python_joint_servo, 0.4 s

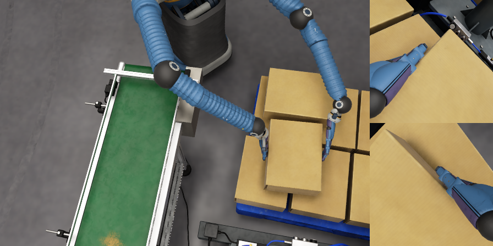R joints 133 21 -139 77 117 -26 173, 1038 -96 461, 63 63 -45, -26 -37 -89, 28, tips 62 120 83, 27 158 114, 4 168 122, -18 159 116. L joints 98 16 -74 36 120 -53 34, 1078 43 435, -28 -89 -35, -83 4 56, 27, tips 62 -120 84, 27 -157 115, 4 -168 122, -18 -159 116. Torso joints 27. Camera 1377 -682 2343, -36 13 -92, 56 82 -10
right.servo_j([2.325, 0.367, -2.428, 1.344, 2.048, -0.457, 3.025])
right.gripper.move(0.028)
right.move_thumb(0.062, 0.120, 0.083)
right.move_index(0.027, 0.158, 0.114)
right.move_middle(0.004, 0.168, 0.122)
right.move_ring(-0.018, 0.159, 0.116)
left.servo_j([1.712, 0.283, -1.295, 0.625, 2.102, -0.930, 0.602])
left.gripper.move(0.027)
left.move_thumb(0.062, -0.120, 0.084)
left.move_index(0.027, -0.157, 0.115)
left.move_middle(0.004, -0.168, 0.122)
left.move_ring(-0.018, -0.159, 0.116)
torso.move(0.027)

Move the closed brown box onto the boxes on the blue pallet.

right.servo_j([2.387, 0.417, -2.466, 1.433, 2.074, -0.395, 3.013])
right.gripper.move(0.030)
right.move_thumb(0.062, 0.121, 0.084)
right.move_index(0.027, 0.160, 0.112)
right.move_middle(0.004, 0.170, 0.120)
right.move_ring(-0.018, 0.162, 0.113)
left.servo_j([1.754, 0.391, -1.335, 0.803, 2.046, -0.872, 0.742])
left.gripper.move(0.030)
left.move_index(0.027, -0.160, 0.112)
left.move_middle(0.004, -0.172, 0.118)
left.move_ring(-0.019, -0.162, 0.113)
